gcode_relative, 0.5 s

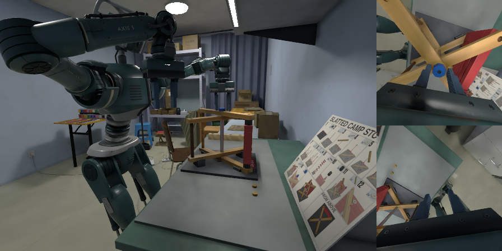R 377 -283 335, -1 -1 -100, -65 -76 1, 43. L 488 101 285, 0 0 -100, 100 5 0, 39. Base. Camera 607 -764 375, -31 93 -19, 95 31 -3

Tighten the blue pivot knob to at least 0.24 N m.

T2 G91 G1 X-0.1 Y-0.3 Z0.0 A0.0 B0.0 C0.3 S0.0
